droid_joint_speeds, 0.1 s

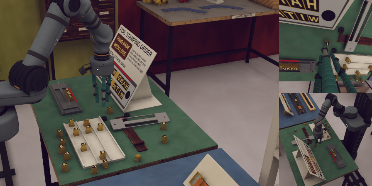R joints 9 -36 32 110 -12 45 -34, 527 136 57, -1 0 -100, 77 -64 0, 36. Torso joints 743. Base. Camera 80 -1230 853, 37 81 -47, 91 -40 2

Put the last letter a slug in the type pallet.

[0.45, 0.21, 0.17, -0.36, -0.04, 0.22, -1.78, 0.72, 0.000, 0.000, 0.000, 0.00]
